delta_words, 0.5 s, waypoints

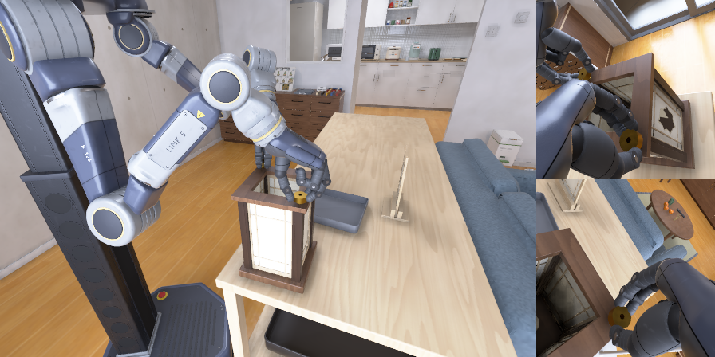R 51 259 416, 0 100 0, 99 0 15, 19, tips 15 30 124, 23 64 125, 6 64 125, -9 40 59, -21 39 54. L -22 260 575, 0 100 0, -15 0 99, 18, tips 15 -28 124, 24 -61 125, 6 -63 126, -9 -40 60, -21 -40 55. Base. Camera 512, -2 47 88, 100 3 0

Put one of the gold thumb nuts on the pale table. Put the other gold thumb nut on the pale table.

R right 0 ccw 64 close 14t501512496i499494498m500496498r500500498l500501498 L right 0 ccw 64 close 15t501490498i499507498m500508497r499499497l500499497 B500500500
